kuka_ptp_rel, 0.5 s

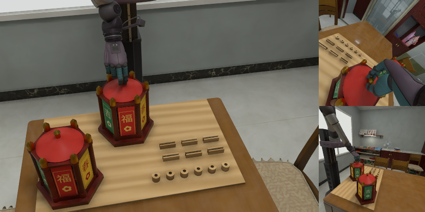R joints 48 58 34 128 11 -35 -48, 453 -57 1043, 2 0 -100, 100 0 2, 12, tips 14 30 125, 24 56 127, 6 59 125, -10 42 56, -22 42 51. Torso joints 957. Base. Camera 1427 -115 1756, -74 15 -65, 19 98 0

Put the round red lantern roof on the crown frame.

PTP_REL {A1 4.54, A2 -14.68, A3 4.32, A4 8.39, A5 2.74, A6 6.03, A7 2.94}
GRIP(50.6)
SET_thumb({thumb_x 0.1, thumb_y -14.0, thumb_z -0.9})
SET_index({index_x -0.9, index_y 19.6, index_z -1.6})
SET_middle({middle_x 0.0, middle_y 18.3, middle_z -0.1})
SET_ring({ring_x 0.5, ring_y -2.5, ring_z 5.8})
SET_little({little_x 0.4, little_y -2.6, little_z 7.2})
